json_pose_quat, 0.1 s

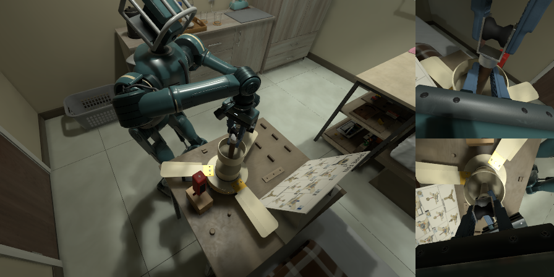R 469 -202 1108, 1 1 -100, -96 26 -1, 33. L 469 -197 1043, 4 -95 -32, -100 -4 -1, 22. Base. Camera 558 -655 1607, -25 59 -77, 90 44 4
{"right": {"position": [0.469, -0.202, 1.108], "rotation": [0.004, -0.607, 0.795, 0.000], "gripper": 0.033}, "left": {"position": [0.469, -0.197, 1.043], "rotation": [0.403, 0.583, -0.563, 0.424], "gripper": 0.022}, "base": [0.000, 0.000, 0.000]}

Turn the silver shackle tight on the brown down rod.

{"right": {"position": [0.470, -0.202, 1.109], "rotation": [0.008, -0.607, 0.794, -0.002], "gripper": 0.046}, "left": {"position": [0.469, -0.196, 1.043], "rotation": [0.404, 0.585, -0.562, 0.423], "gripper": 0.000}}
